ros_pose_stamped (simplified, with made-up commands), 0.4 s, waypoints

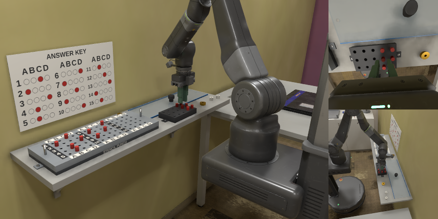R 479 -186 66, 0 0 -100, -1 -100 0, 21. Base. Camera -270 814 498, 61 -71 -36, -76 -65 1
pose: {position: {x: 0.4795, y: -0.1860, z: 0.0662}, orientation: {x: -1.000, y: 0.003, z: -0.001, w: 0.001}}
gripper: {position: 0.0215}
base: {forward: 0.0000, left: 0.0000, turn_left: 0.000}

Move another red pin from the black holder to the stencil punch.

pose: {position: {x: 0.4795, y: -0.1860, z: 0.0410}, orientation: {x: -1.000, y: 0.004, z: 0.000, w: 0.001}}
